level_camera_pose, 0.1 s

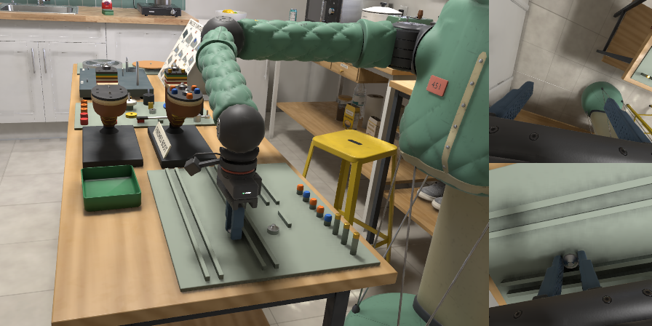R 12 481 810, 0 100 0, -32 0 95, 24. L 415 150 461, 0 100 0, -45 0 89, 110. Base. Camera 1306, 3 39 92, 100 -7 0
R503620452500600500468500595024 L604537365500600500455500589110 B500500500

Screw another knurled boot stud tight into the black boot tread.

R502615453500600500462500592014
